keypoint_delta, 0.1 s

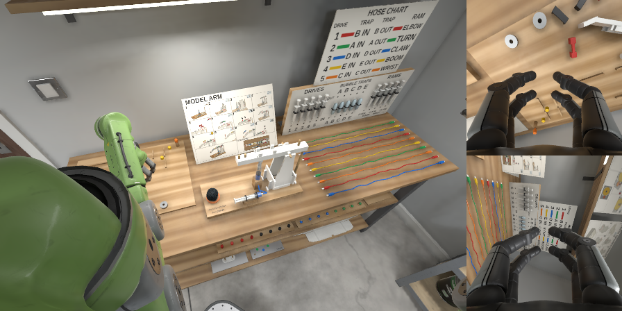R 539 271 387, -26 34 90, -22 -93 29, 13, tips 19 -15 147, 18 15 146, -18 15 146, -18 -15 147. L -349 652 473, 0 100 5, -99 -1 14, 26, tips 18 21 147, 18 -21 147, -18 -21 147, -18 21 147. Base. Head 29 49. Camera 773, 0 75 66, 100 0 0

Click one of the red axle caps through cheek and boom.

R500500500501504499499496501t500500500i500500500m500500500r500500500 L453527481494500484504500499t500500500i500500500m500500500r500500500 B500500500 E501500
